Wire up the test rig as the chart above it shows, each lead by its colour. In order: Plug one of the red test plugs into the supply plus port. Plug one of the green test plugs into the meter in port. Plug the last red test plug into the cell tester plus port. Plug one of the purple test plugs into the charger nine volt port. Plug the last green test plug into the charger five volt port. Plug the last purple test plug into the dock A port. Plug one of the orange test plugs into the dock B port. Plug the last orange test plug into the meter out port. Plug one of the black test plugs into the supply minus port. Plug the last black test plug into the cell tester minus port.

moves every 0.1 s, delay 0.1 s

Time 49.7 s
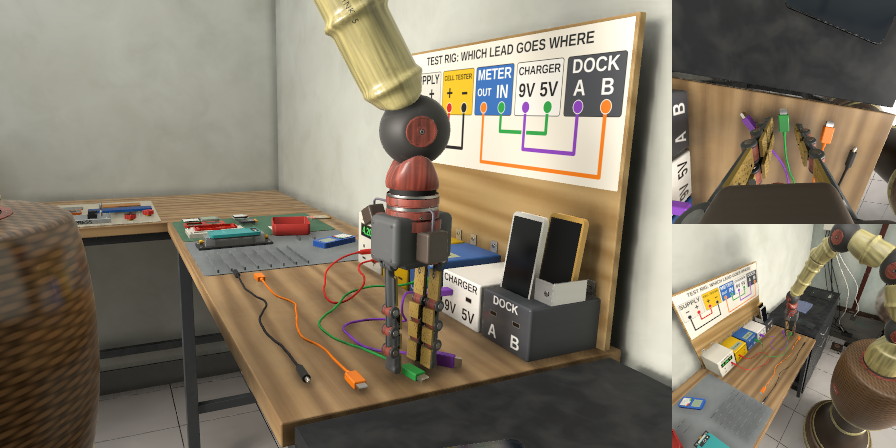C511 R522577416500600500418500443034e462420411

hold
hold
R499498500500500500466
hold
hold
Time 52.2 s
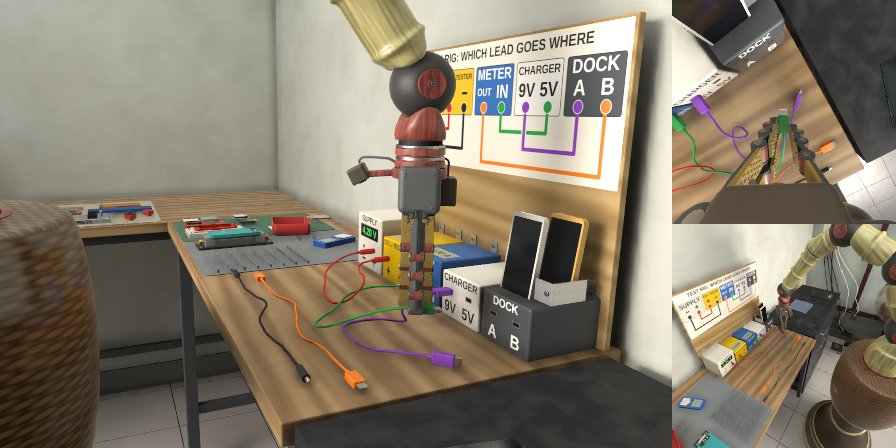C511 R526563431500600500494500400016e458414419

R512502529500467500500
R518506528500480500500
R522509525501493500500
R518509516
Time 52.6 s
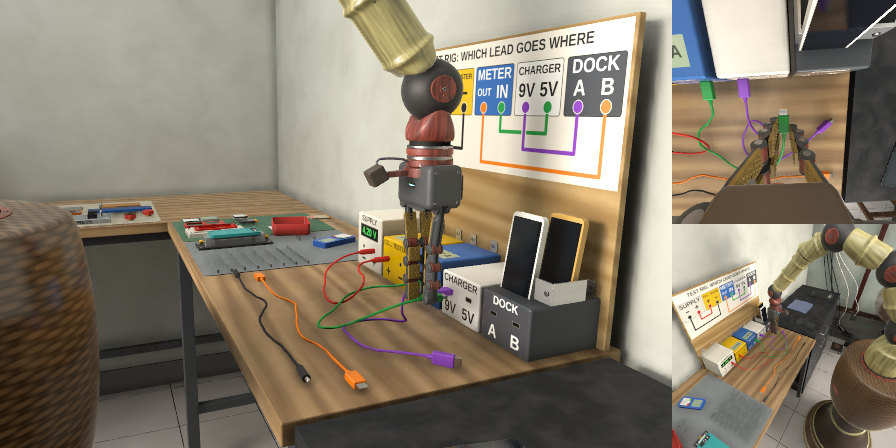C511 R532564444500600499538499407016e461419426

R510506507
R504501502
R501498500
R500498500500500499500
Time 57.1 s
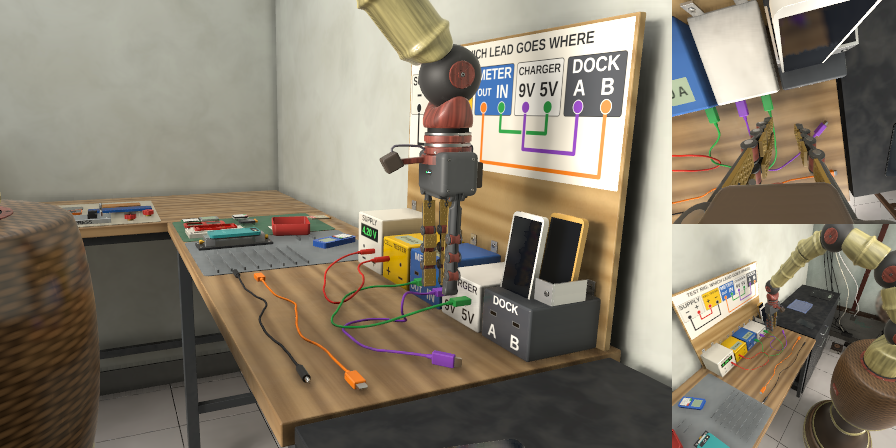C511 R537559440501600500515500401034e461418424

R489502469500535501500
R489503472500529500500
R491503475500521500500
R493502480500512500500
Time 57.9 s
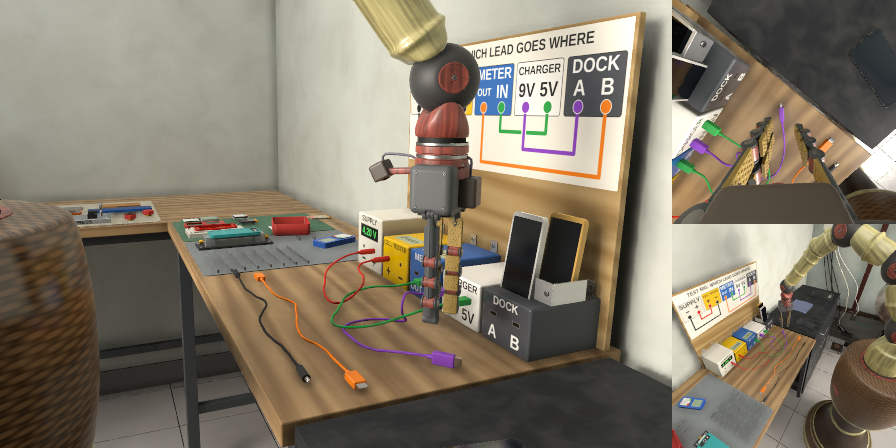C511 R531561421500600500456500410034e459415414

hold
hold
R499498500
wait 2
R498506500
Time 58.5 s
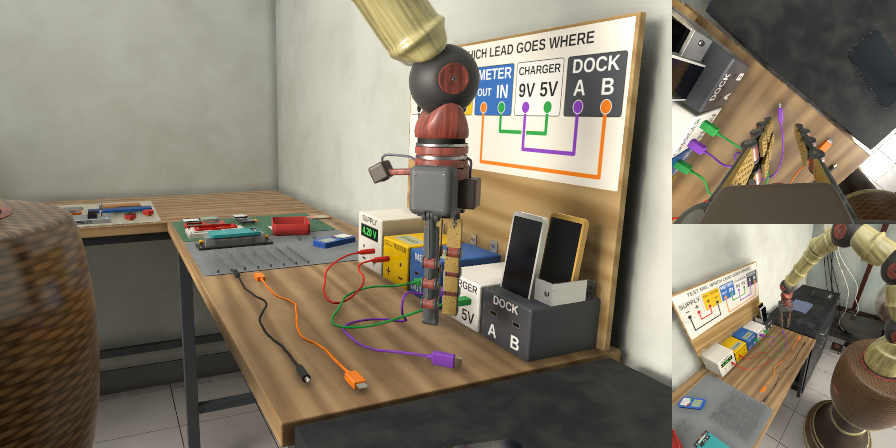C511 R531562421500600500456500410034e459415414

R498514500
R499521500
R500523500
R499521500
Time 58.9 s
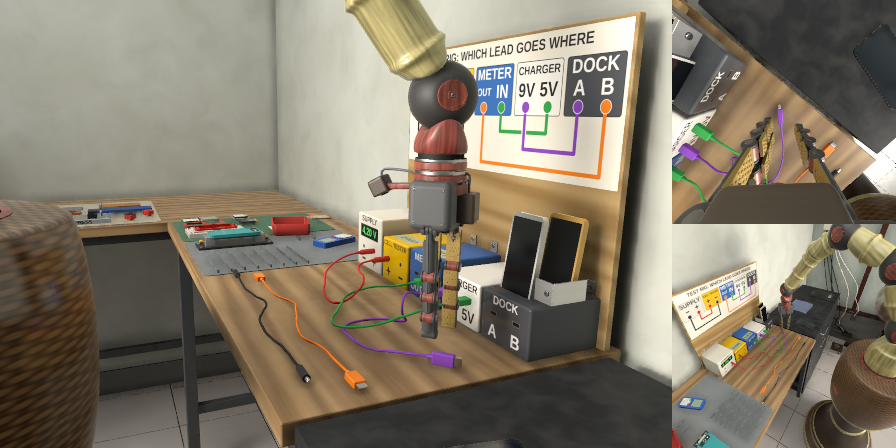C511 R531568421500600500456500410034e462419414

R498516500
R498509499
R498503499
R498498497
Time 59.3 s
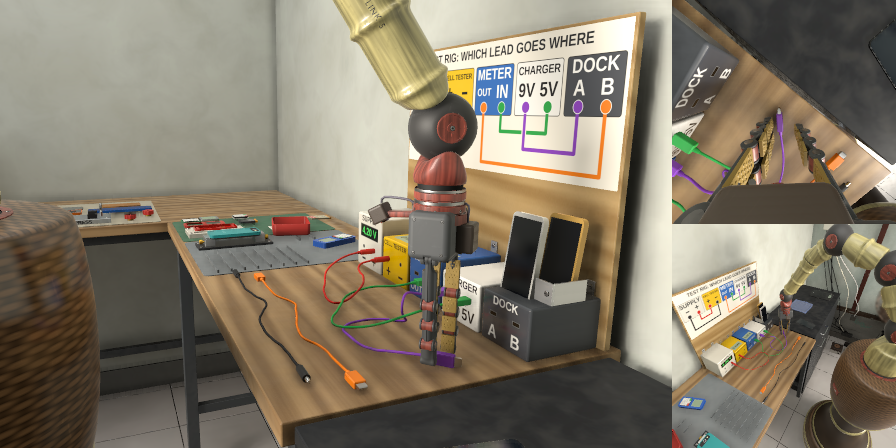C511 R531576421500600500456500410034e465424414

R497496496
R496495495
R496496495
R496496495
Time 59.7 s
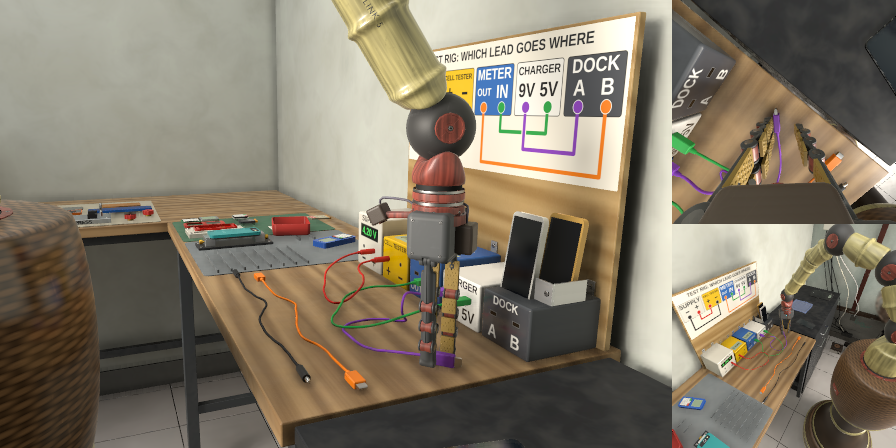C511 R530575419500600500456500410034e465423413

R496497494
R496498494
R496499494
R496499495
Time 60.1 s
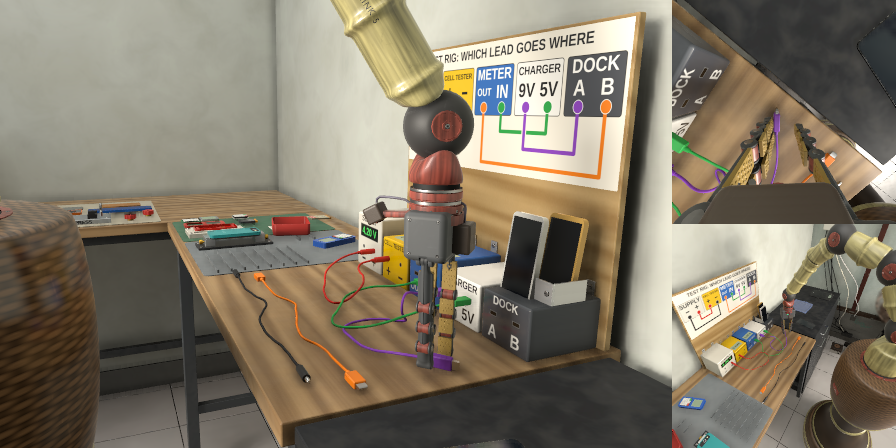C511 R529575417500600500456500410034e464423412

R497499496
R498499498
R499498500
R500494503
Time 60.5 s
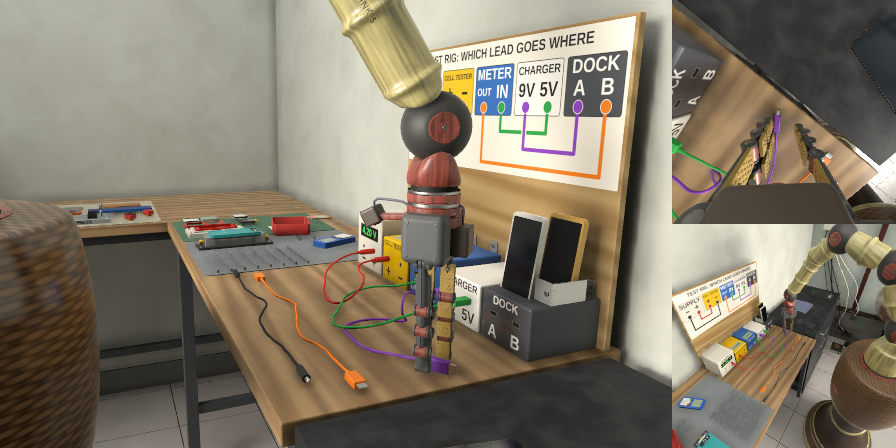C511 R528575415500600500456500410034e464422411

R502491506
R503490508
R502491508
R502493505
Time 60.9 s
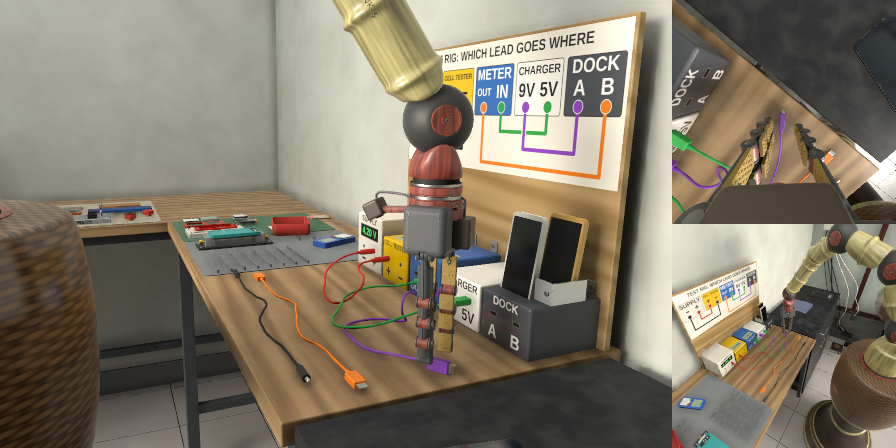C511 R529573418500600500456500410034e463421412

R501496502
hold
R498498500
hold
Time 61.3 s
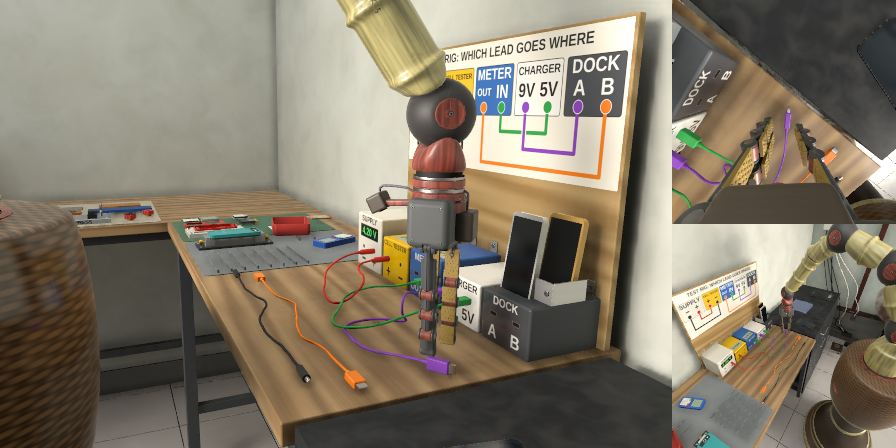C511 R530571419500600500456500410034e463421413

hold
R499498500
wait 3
R499501501500507500500
R499504502500514500500
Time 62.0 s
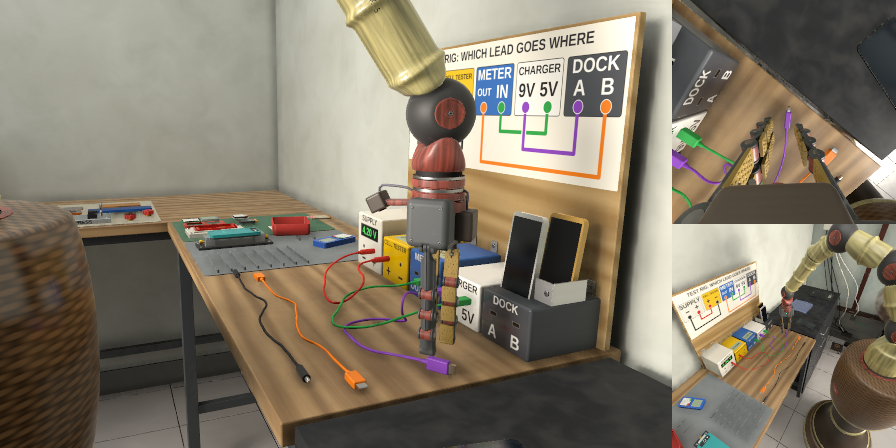C511 R530571419500600500456500410034e463421413

R499508501500511500500
R499509500
R499506500
R499502500
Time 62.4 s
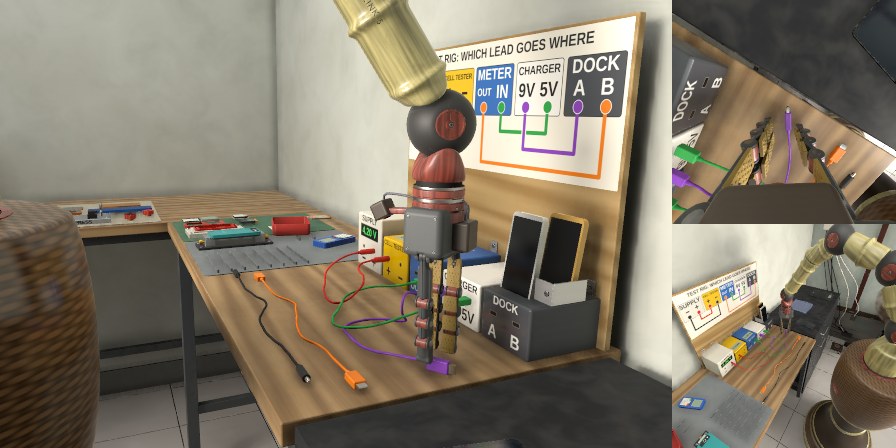C511 R530575420500600500444499417034e465423414

R500498502
R501496504
R502495504
R501495503
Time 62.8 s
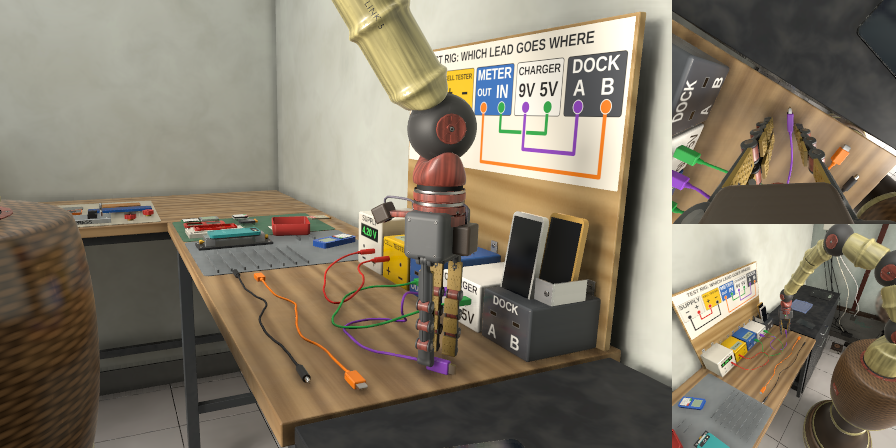C511 R531575421500600500444500417034e465424414

R501495503
R502495504
R502496504
R502496503
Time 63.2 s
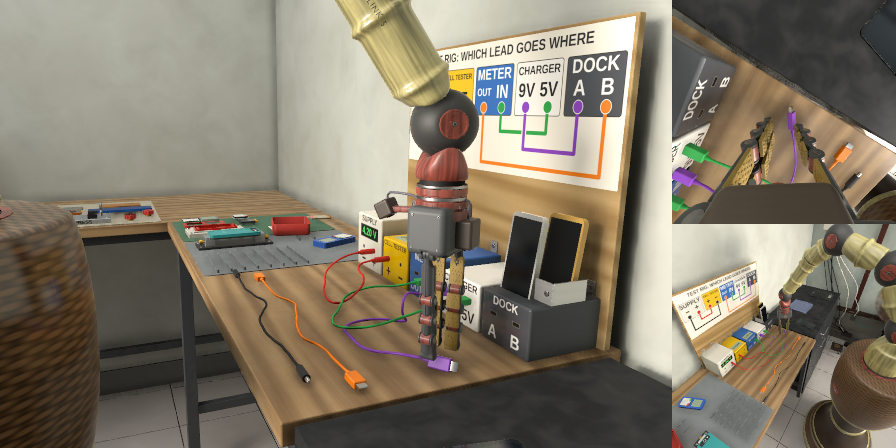C511 R532574422500600500444500417034e465424415

R501496502
R500495501
R497494499
R495493496
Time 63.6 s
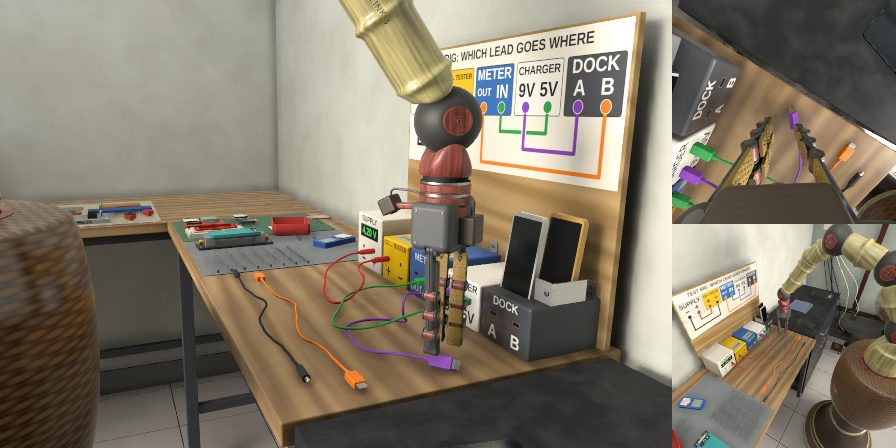C511 R533573424500600500444500417034e465424416

R495493494
R495495494
R497497496
R498498498
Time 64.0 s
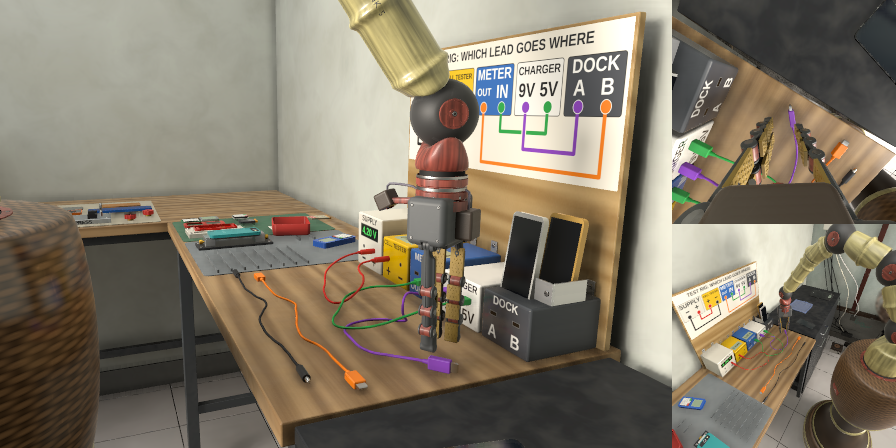C511 R532571422500600500444500417034e464422414

hold
hold
R498487501500500500482
R496476504500498500500
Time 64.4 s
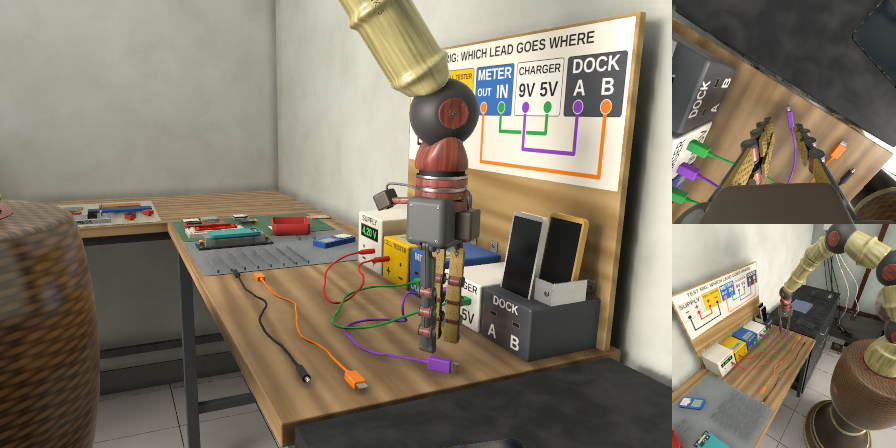C511 R531571421500600500444500417034e464421414

R492472517500494499500
R487476530500489500500
R484485540500485500500
R483495544500483500500
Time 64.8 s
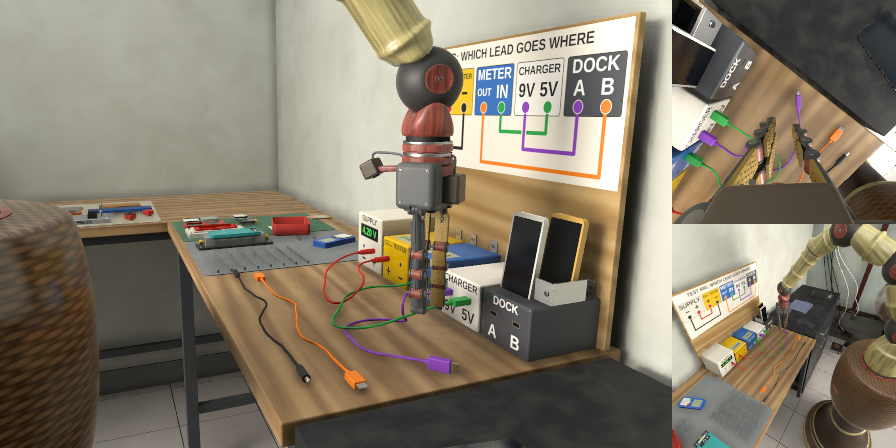C511 R528561430500600500455500411021e458414418

R481499545500482501500
R481500545500482501500
R482504544501482500500
R483511540501483500500
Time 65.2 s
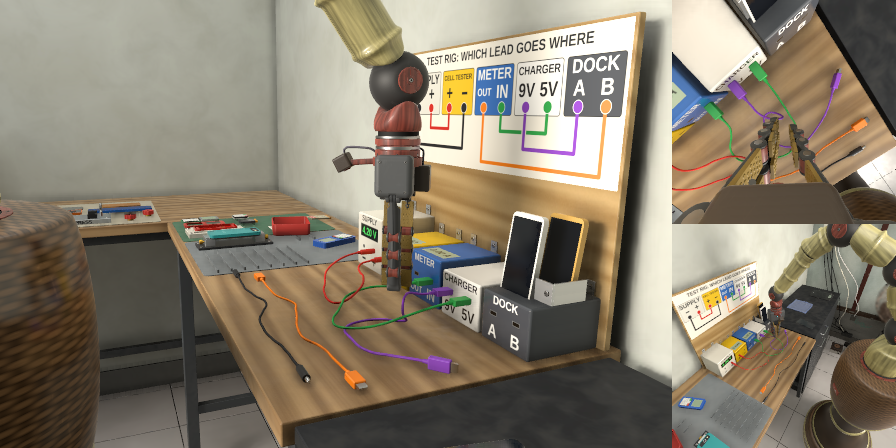C511 R520561450500600499480499402016e454413428

R488524526501488500500
R494534512501493500500
R498532503501497500500
R499522500
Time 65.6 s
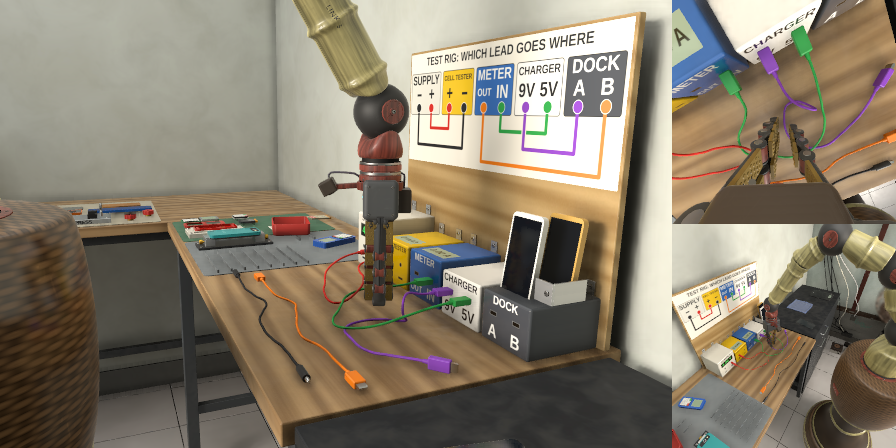C511 R516573460500600499496499400016e455419436

R499511499
R498504499
R498500500
hold
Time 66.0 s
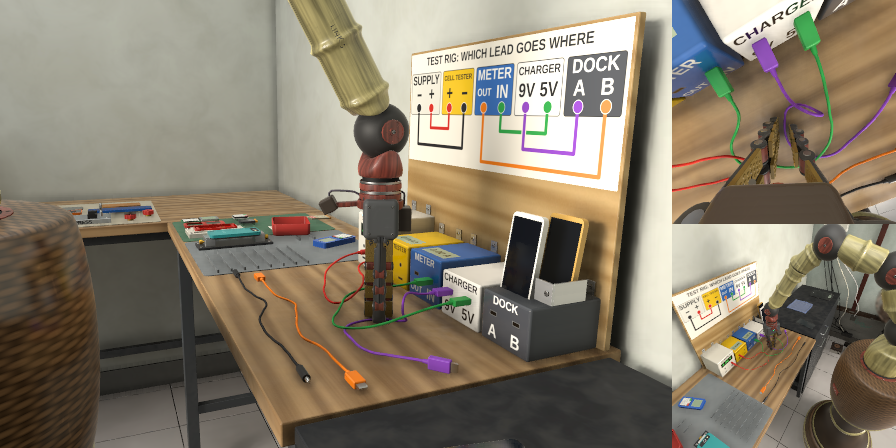C511 R516578460500600500496500400016e458423437

R499498500500500500484
hold
hold
hold
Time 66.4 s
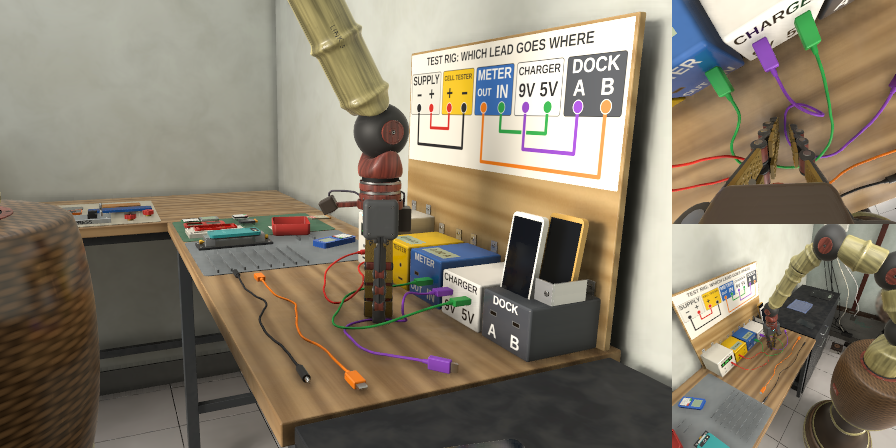C511 R516578460500600500496500400015e458423437

hold
hold
hold
hold
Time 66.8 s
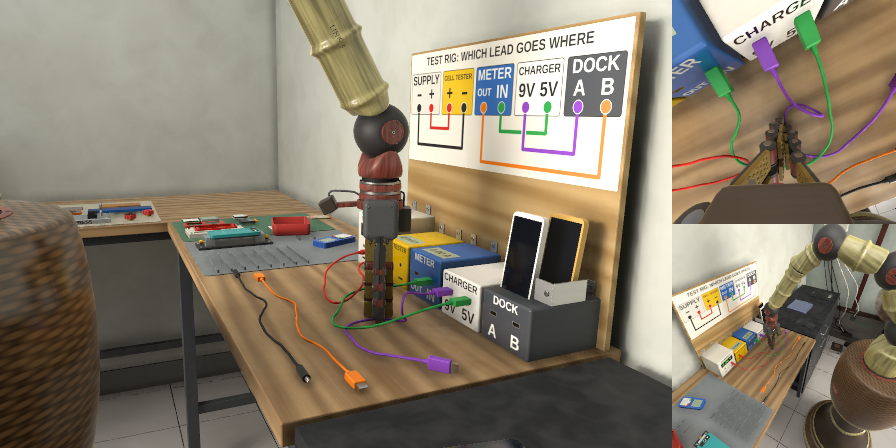C511 R516578460500600500496500400000e458423437

R499498500500500500515
hold
hold
hold
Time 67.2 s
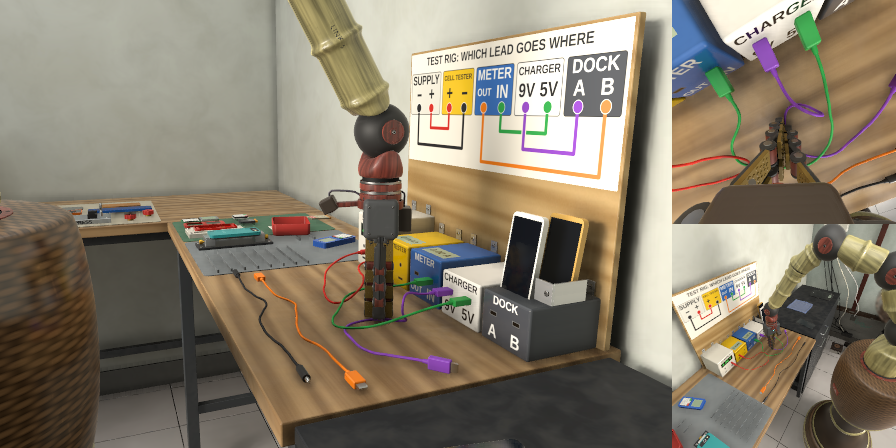C511 R516578460500600500496500400000e458423437

hold
hold
R498499499
hold
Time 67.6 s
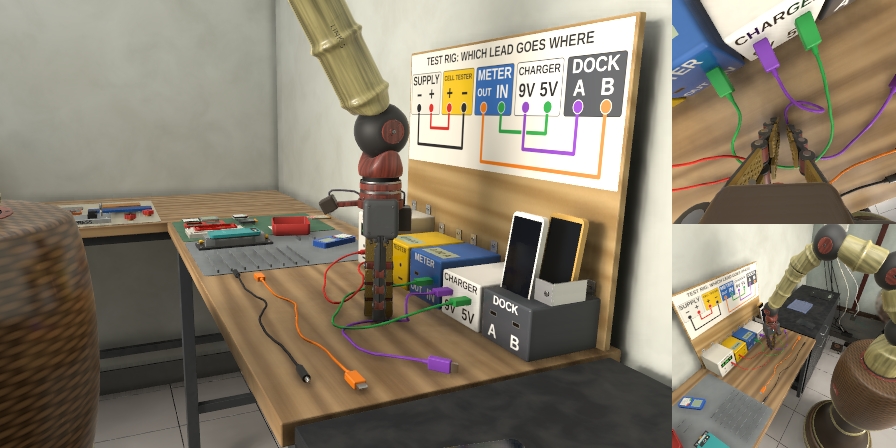C511 R516578460500600500496500400015e458423437

R498500499
R498502500
R498502500
hold
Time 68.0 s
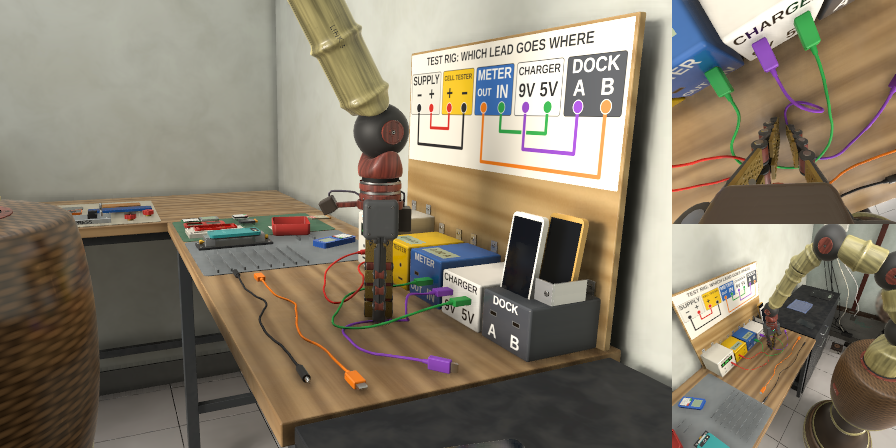C511 R516578460500600500496500400015e458423437

R498502500500500500485
hold
hold
hold
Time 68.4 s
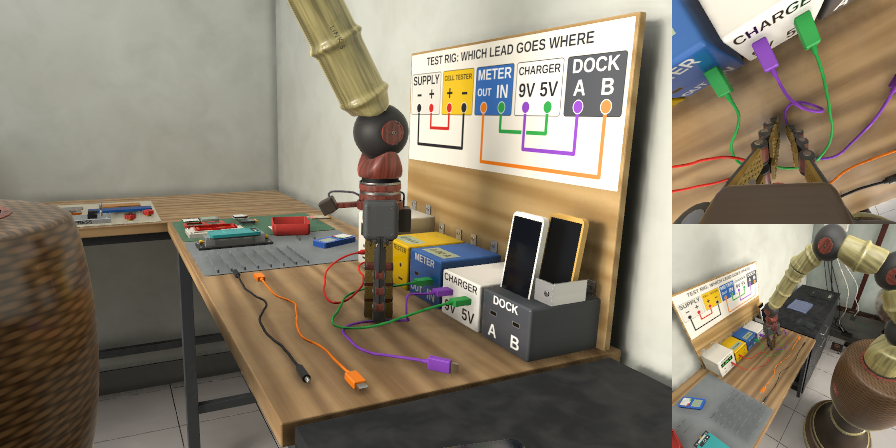C511 R516578460500600500496500400015e458424437

hold
hold
hold
R499501501
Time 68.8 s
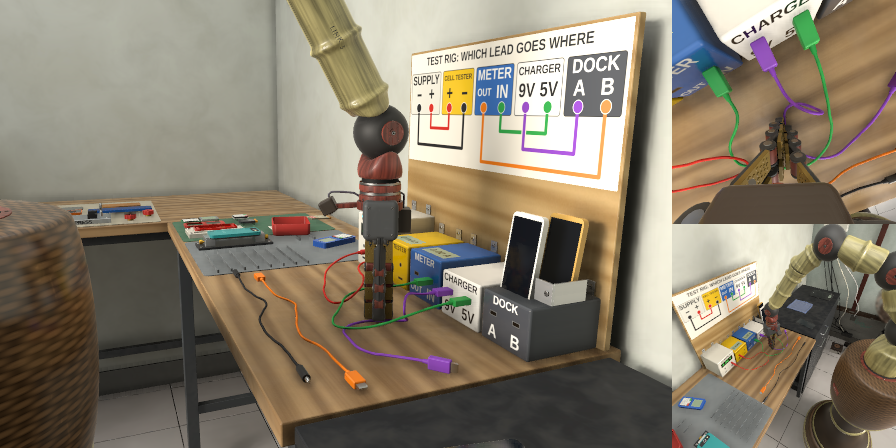C511 R516578460500600500496500400000e459424437

hold
hold
R499498500
R499496500501500500517
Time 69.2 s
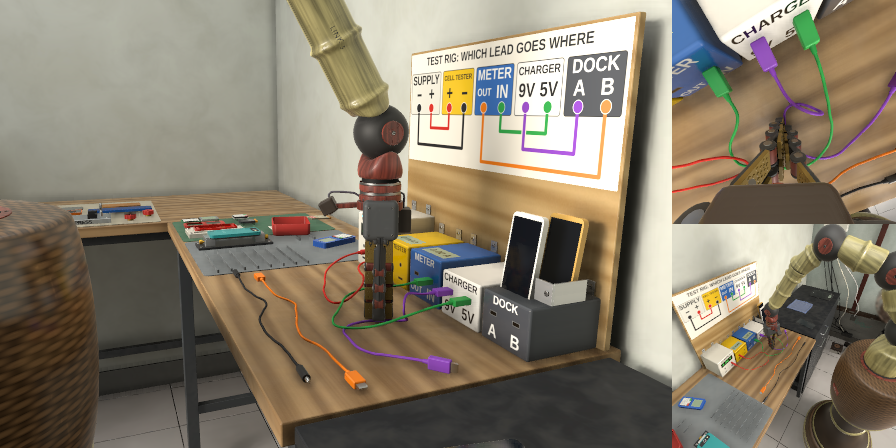C511 R516578460500600499496499400000e459424437

R499496499
hold
R498497499
hold
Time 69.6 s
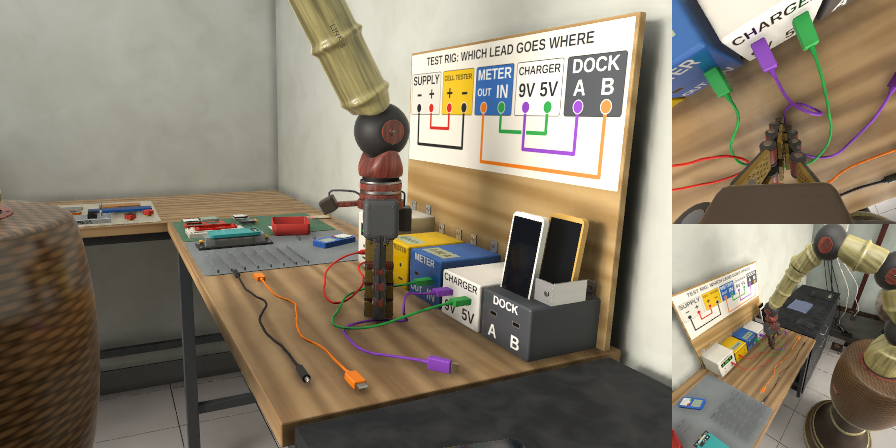C511 R516578460500600500496500400000e458423437

hold
hold
hold
R499499500
R499501500
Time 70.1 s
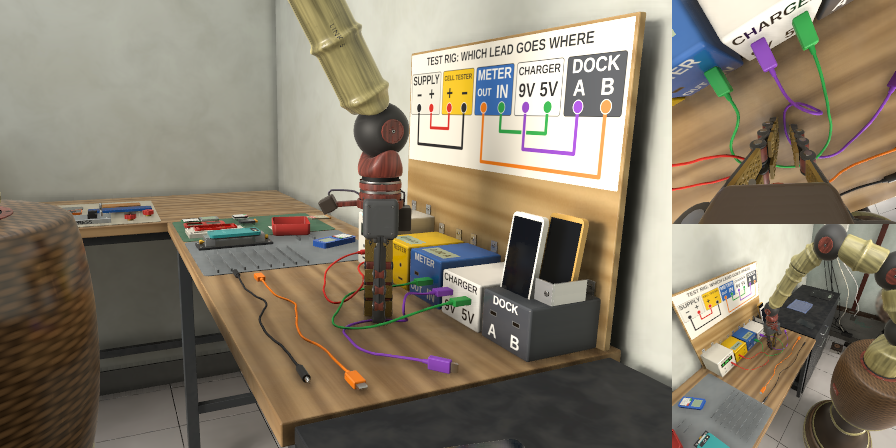C511 R516578460500600500496500400017e458423437

R499503500
R499503500
hold
R499502499
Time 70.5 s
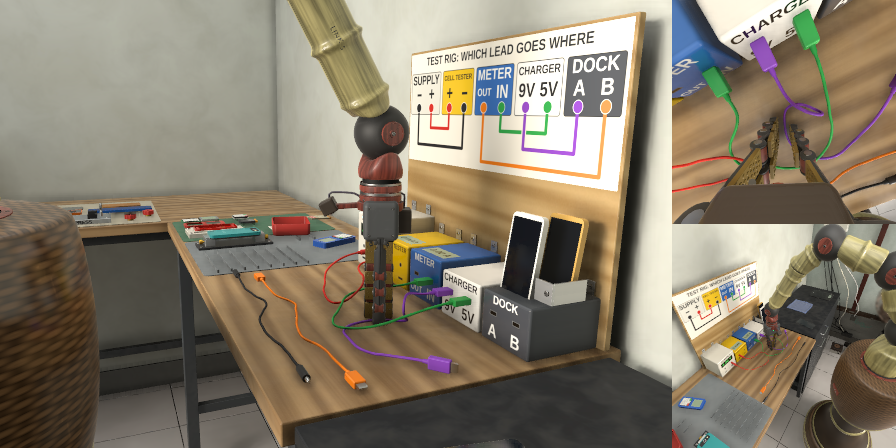C511 R516578460500600500496500400017e459424437

hold
hold
R498502500500500499494
hold
R499502499500500500493
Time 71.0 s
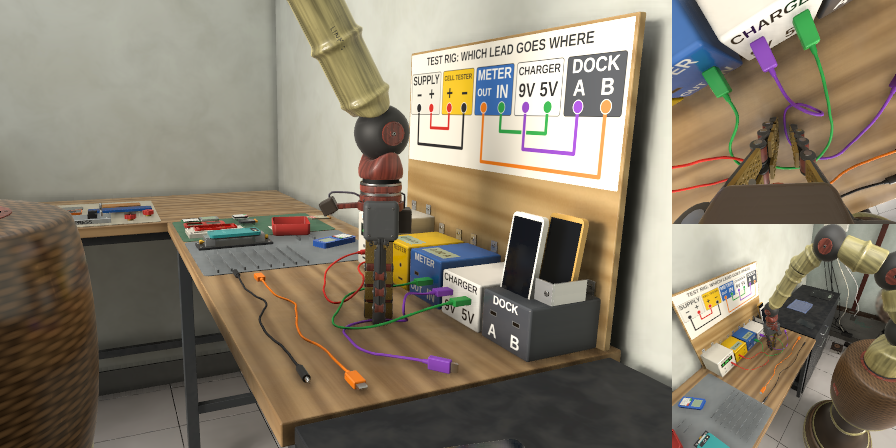C511 R516578460500600500496500400017e459424437

R499502499500500500504
hold
hold
R498502499
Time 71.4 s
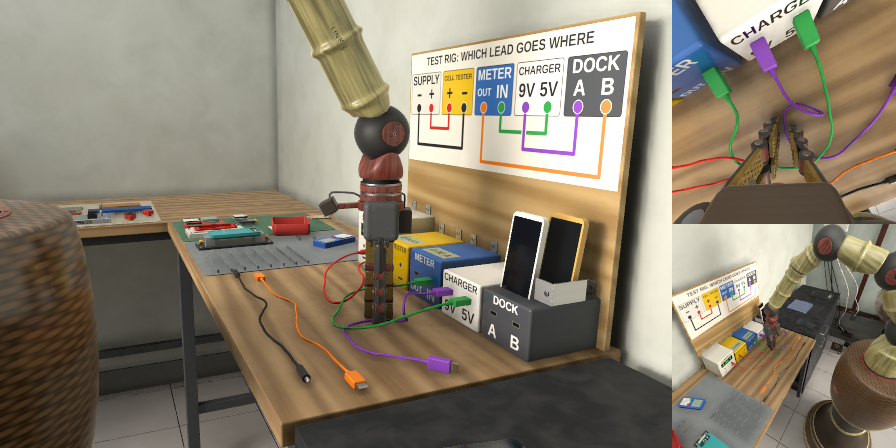C511 R516579460500600500496500400012e459424437

hold
hold
hold
R498502500500500500497
hold
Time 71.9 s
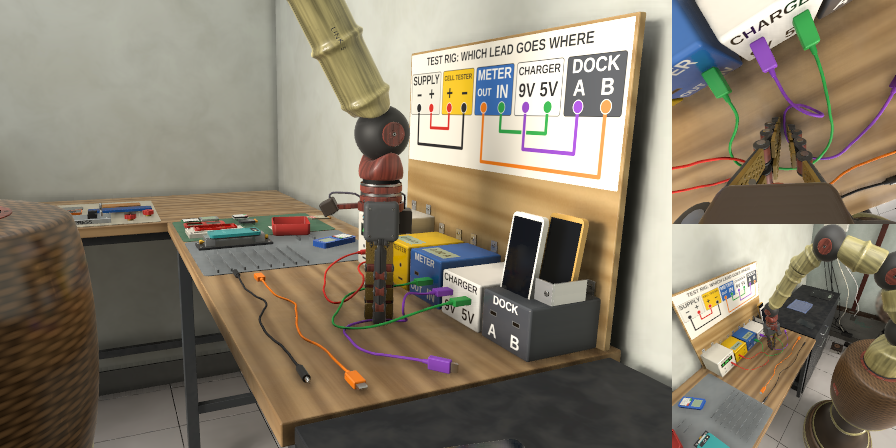C511 R516579460500600500496500400011e459424437

hold
hold
hold
R498502500
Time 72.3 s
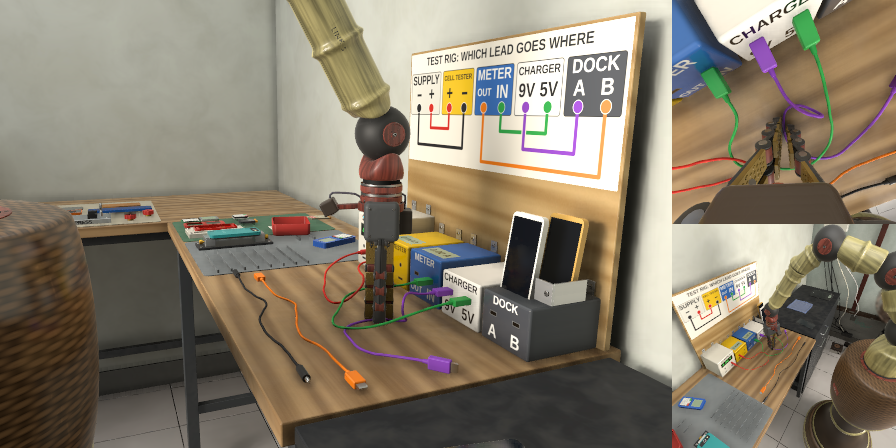C511 R516579460500600500496500400005e459424437

hold
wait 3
R498502500500500499495
hold
hold
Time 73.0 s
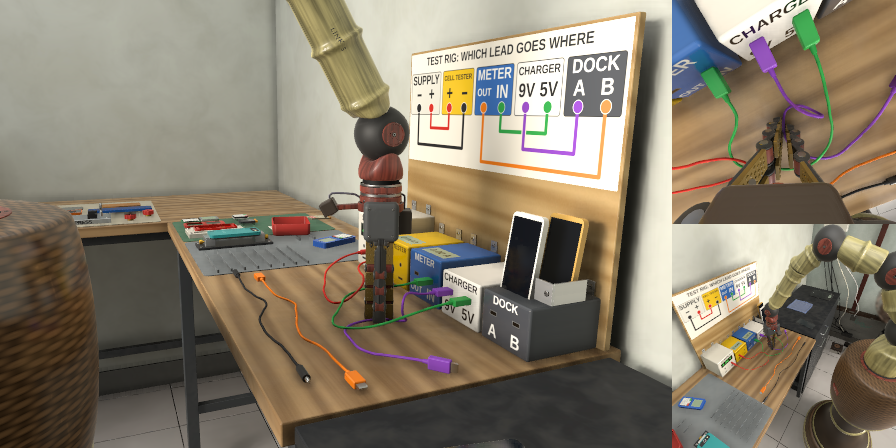C511 R516579460500600500496500400005e459424437

hold
hold
hold
hold
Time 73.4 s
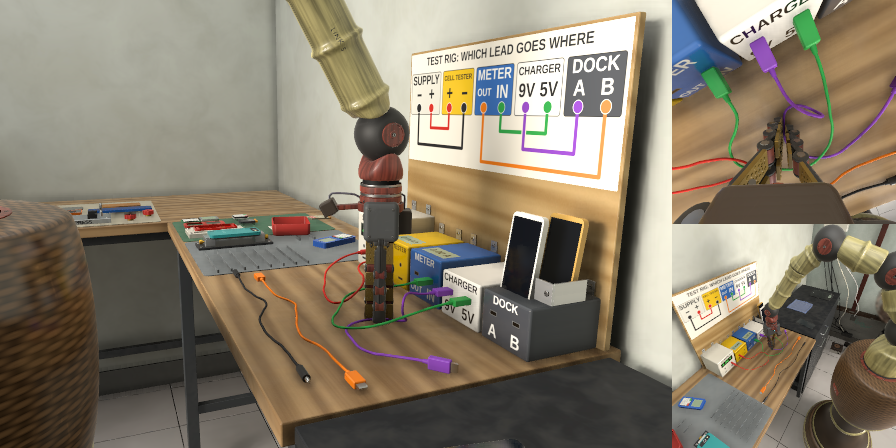C511 R516579460500600500496500400003e459424437

hold
hold
hold
hold
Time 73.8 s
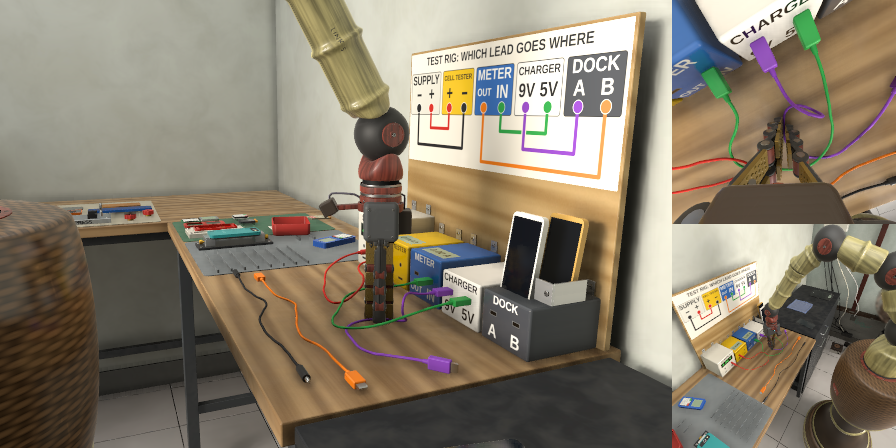C511 R516579460500600500496500400003e459424437

hold
R498499499
R496497499500499500500
R490494500500497500500
R483492501500494500500
R478493502500488500500
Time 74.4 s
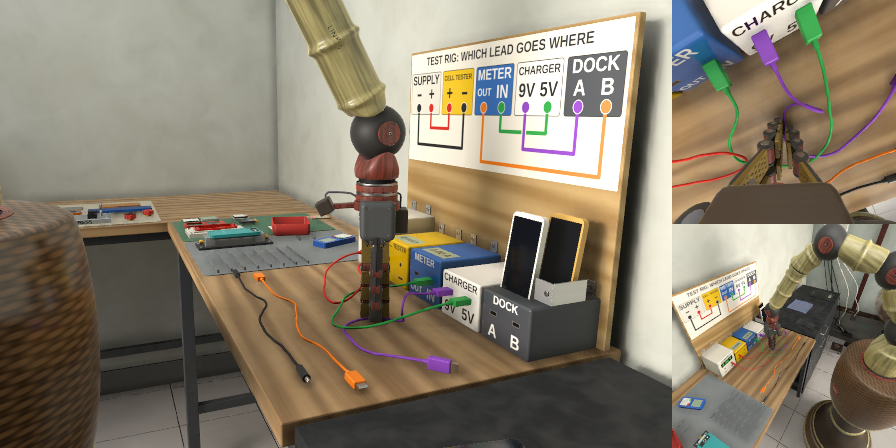C511 R513578460500600500499500400003e458423437

R476496503500482500500
R476498503500480500500
R476499502500481500500
R480499501500487500500
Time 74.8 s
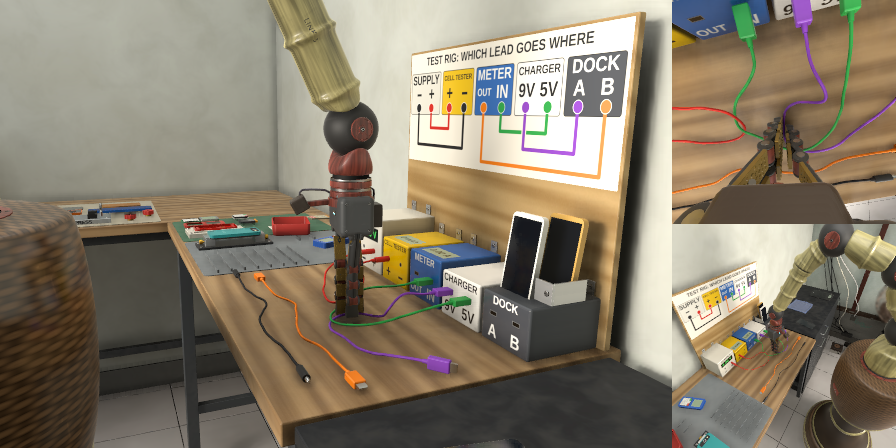C511 R503577461500600500525500403003e453419438

R485499501500494501500
R492498501500498501500
R497498500500499500513
hold
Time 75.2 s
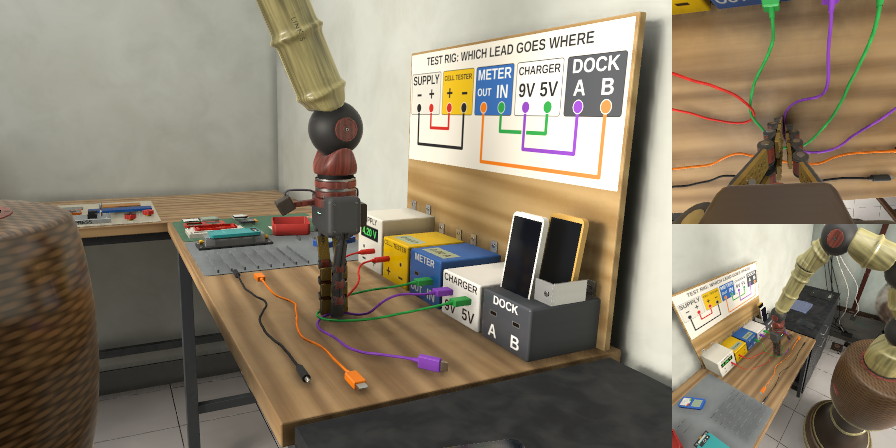C511 R498577461500600500534500406003e450417439

hold
hold
hold
hold
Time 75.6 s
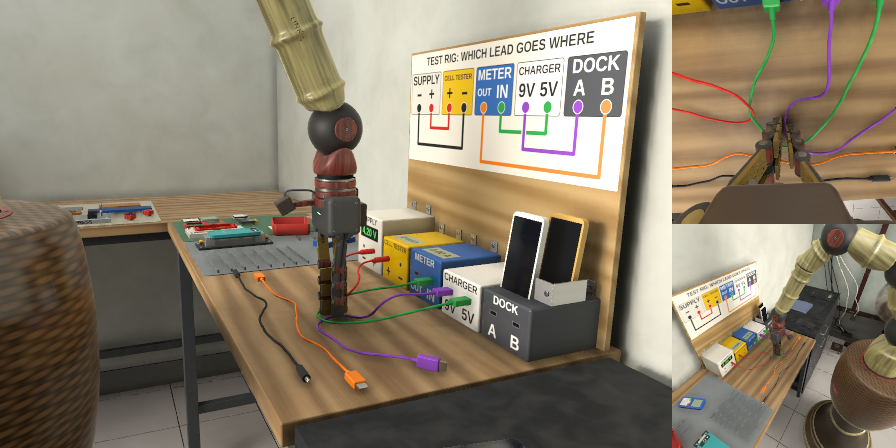C511 R499577461500600500534500406009e450417438

hold
hold
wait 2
R499488500
R500477498500501500500
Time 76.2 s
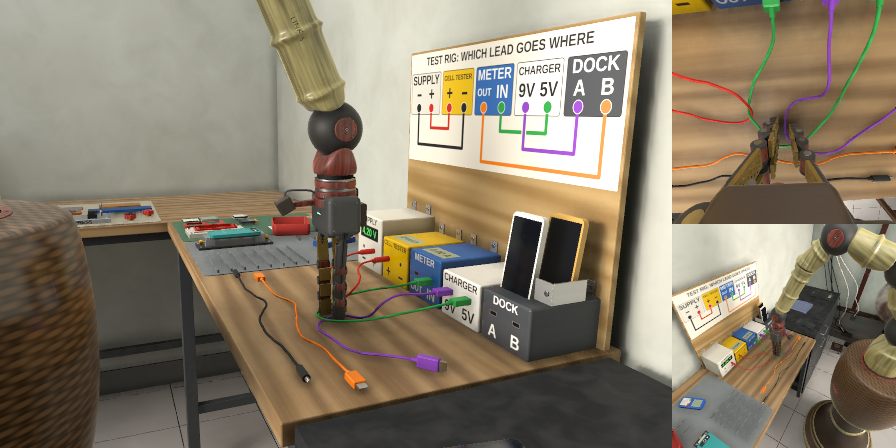C511 R498577461500600500534500406016e450417438

R505469488500506500500
R511469476500512500518
R519479465500519500500
R524492458500525500500
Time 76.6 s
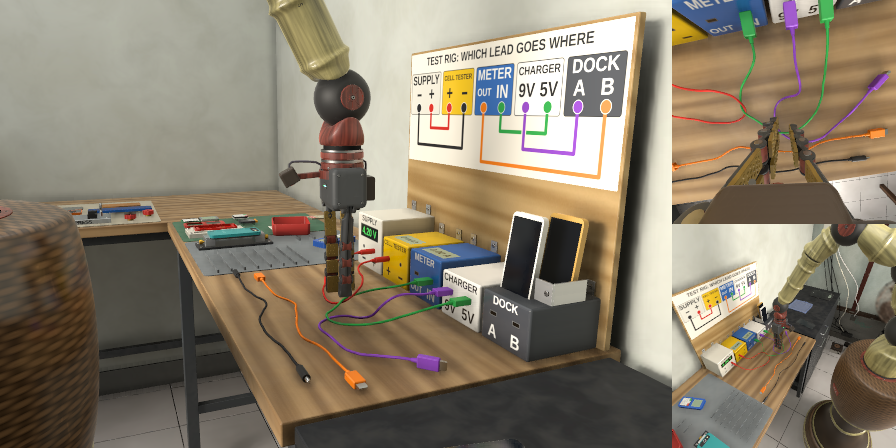C511 R502565454500600500522500402016e446410433

R526500455500528500500
R526500455500529500500
R524499456499529500500
R523499458499527500500
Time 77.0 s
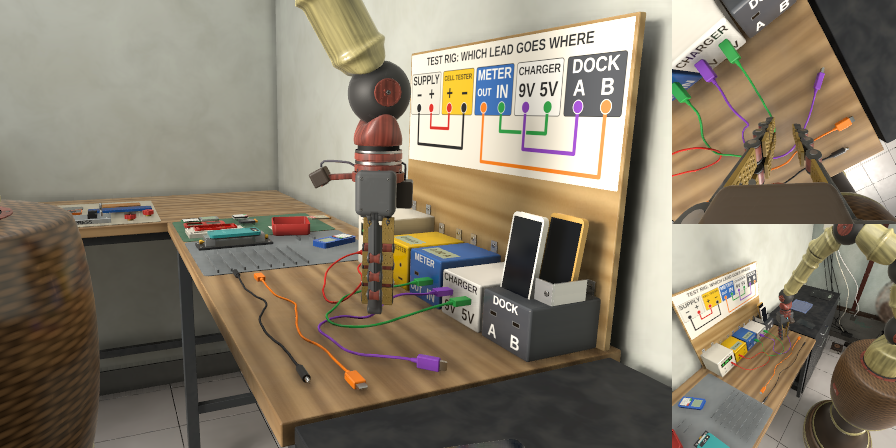C511 R514565435500600501479501402032e452411423

R520499463499520499500
R517499469499513499500
R511499478499507500500
R506499486
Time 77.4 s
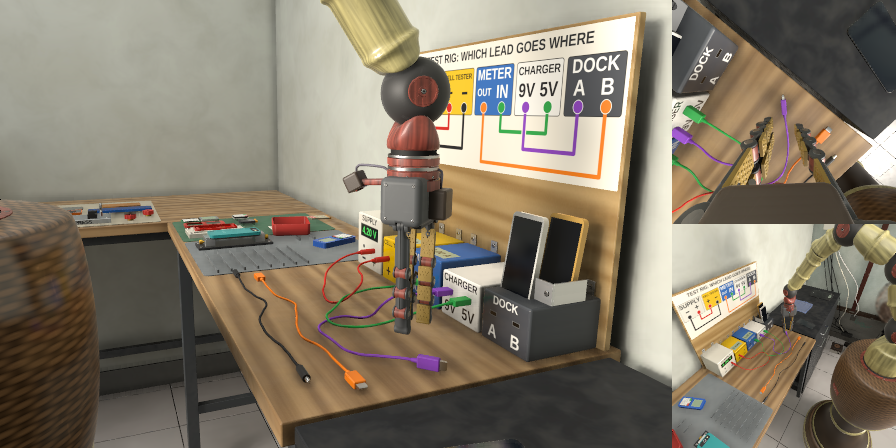C511 R523565420500600500454500411034e457414414

R502499494
R500498498
R500497499
hold
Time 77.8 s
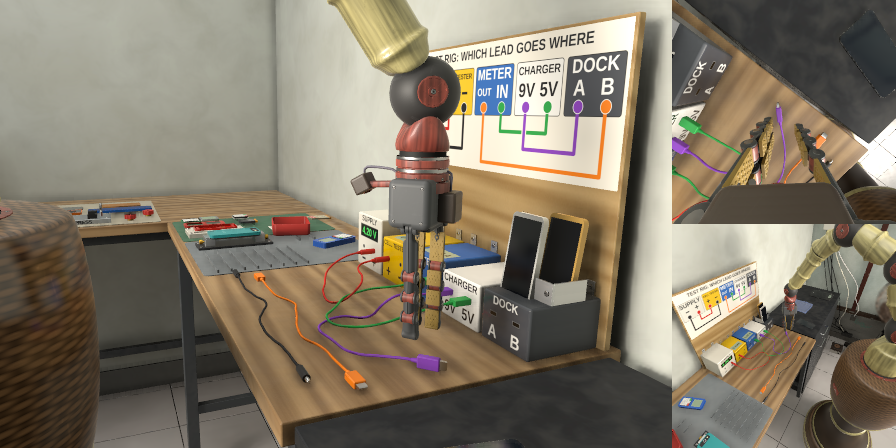C511 R525565418500600500453500412034e458415412

hold
hold
R499505500500496499500
R499512500500493499500
R499518500500495500500
